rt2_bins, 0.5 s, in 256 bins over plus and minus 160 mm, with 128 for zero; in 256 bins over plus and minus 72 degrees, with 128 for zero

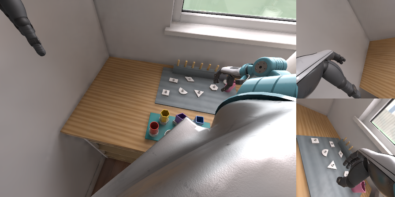R 187 -606 170, 1 4 -100, 91 -41 -1, 41, tips 15 19 124, 21 75 125, 4 75 125. L 472 -27 499, 0 0 -100, -100 0 0, 96, tips 15 12 123, 21 -106 124, 4 -106 125. Base. Head -40 54. Camera 81 -47 659, 45 -38 -81, -64 -77 0

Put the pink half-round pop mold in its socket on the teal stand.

0 124 73 116 127 129 73 146 128 128 128 128 128 128 128 128 128 128 128 128 128 128 128 0 128 128 128 128 128 128 128 128 128 128 128 128 128 128
